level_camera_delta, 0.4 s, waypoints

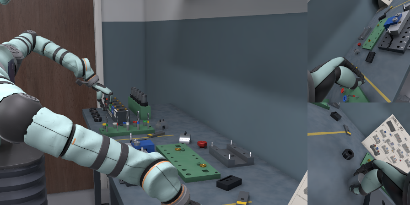R 92 472 753, 0 100 0, 96 0 27, 23, tips 13 21 105, 21 55 106, 6 57 106. L -211 345 1566, 0 100 0, -100 0 -1, 0, tips 12 -34 104, 15 -43 105, 6 -37 57. Base. Camera 500, 0 20 98, 100 1 0

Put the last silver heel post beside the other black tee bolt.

R500500500500500500483t501516496i498493497m499491496 L500500500t500497500i500503499m500500500 B500500500
